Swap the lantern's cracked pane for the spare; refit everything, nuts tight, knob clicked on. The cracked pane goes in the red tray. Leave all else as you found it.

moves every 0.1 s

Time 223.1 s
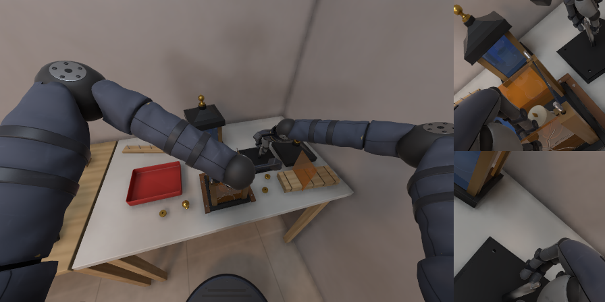C545 R538630384500600502473498596026t514526624i523567626m506568625r490540566l479539559e597552305 L500613325500600500524500403000t515463625i524448626m506447626r490460566l478461560e434529313 E500545

Lt502480492i496513495m499509494r500499498l501500499
Lt505462479i493521490m498518488r500500497l501500497
Lt508452465i491528484m498523483r500500497
L500498499t508453466r500500497l501500497
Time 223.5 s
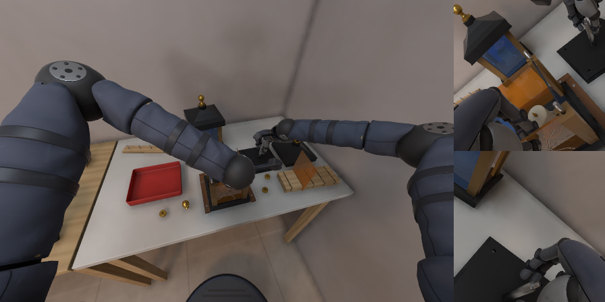C545 R538630384500600502473498596026t514526624i523567626m506568625r490540566l479539559e597552305 L499613325500600500524500403000t515461624i524449626m506449625r490460564l479461558e434529313 E500545

L500492499t508453467i490528484m497523484r500500497l501500498
L500484500r500500497l500500498
L500475500r500500497l500500498
L500468499
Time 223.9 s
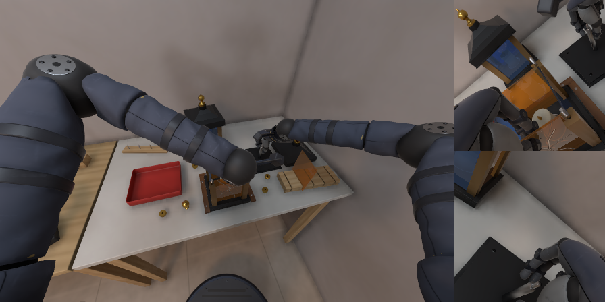C545 R538630384500600502473498596026t514526624i523567626m506568625r490540566l479539559e597552305 L500607325500600500524500403000t515460624i524449626m507449624r490460560l479461555e433526312 E500545

L499462499t508453467r500499497l500499498e492477489
L500459499
L500458500
L500458500r499499499l500499498
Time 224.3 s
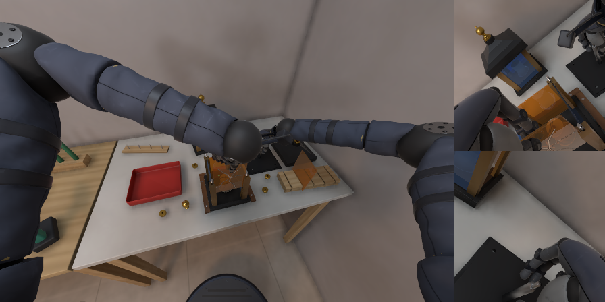C545 R538630384500600502473498596026t514526624i523567626m506568625r490540566l479539559e597552305 L499590325500600500524500403000t516460624i524449626m507449624r491459557l479460553e429517307 E500545

L500458499
L500459499
L500464500m497523485r500499499l500499499e496483488
L500472500
